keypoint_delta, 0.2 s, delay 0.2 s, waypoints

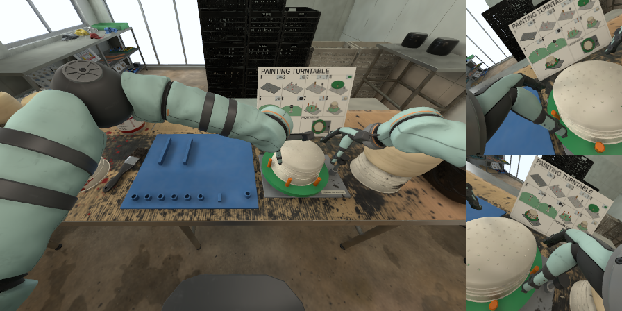R 308 360 353, -33 94 4, 10 0 99, 81, tips 12 -9 104, 20 86 105, 5 88 105. L 135 359 352, 34 94 3, 9 0 -100, 81, tips 13 10 103, 19 -85 106, 5 -88 105. Base. Head 0 40. Camera 1363, 0 74 67, 100 0 0

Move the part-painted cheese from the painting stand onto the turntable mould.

R505494494457483514472483512t500500500i500502499m500500500 L472494505542479505536486495t500500500i500497499m500500500 B500500500 E500500
